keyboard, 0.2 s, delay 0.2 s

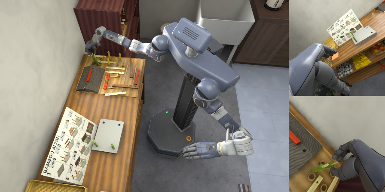R -449 1232 1203, 0 100 0, -99 0 -14, 21, tips 15 29 125, 23 65 126, 6 65 125, -10 40 66, -22 39 59. L 257 979 280, -24 97 2, 97 24 -6, 96, tips 15 12 123, 21 -106 124, 4 -106 125, -13 -107 122, -28 -104 102. Base. Camera 1374, 0 85 53, 100 0 0

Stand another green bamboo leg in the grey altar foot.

R> f9 x1
